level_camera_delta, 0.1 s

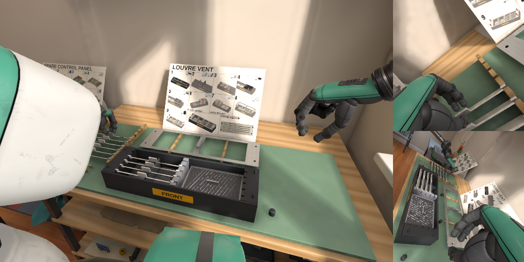R 240 237 372, -13 98 13, -74 -19 64, 15, tips 15 32 124, 23 61 125, 6 62 125, -10 41 66, -21 39 60. L -362 447 725, 3 99 10, -28 10 -95, 11, tips 15 -34 124, 24 -60 126, 6 -60 125, -10 -40 66, -21 -39 59. Base. Camera 499, -1 52 85, 100 1 0

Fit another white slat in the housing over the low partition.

R500500500500500500501t500500500m500500500l499500499 L500500500500500500489t500495500i499506500m500505500r500500500l500500500 B500500500
